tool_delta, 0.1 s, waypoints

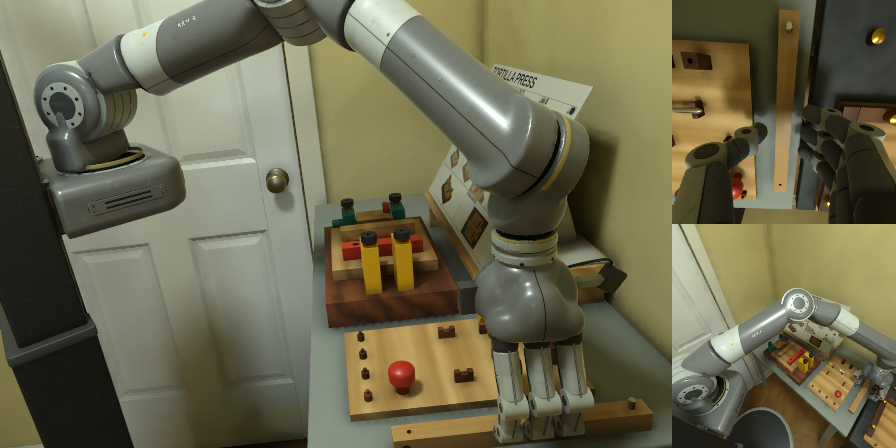R 159 408 461, 0 100 0, 3 0 -100, 44, tips 0 -35 176, 30 32 178, 0 33 178, -30 32 178. Base. Camera 461, -4 36 93, 99 11 0

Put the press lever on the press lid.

R500500512500500500489t500506500i500495500m500495500r500495500 B500500500
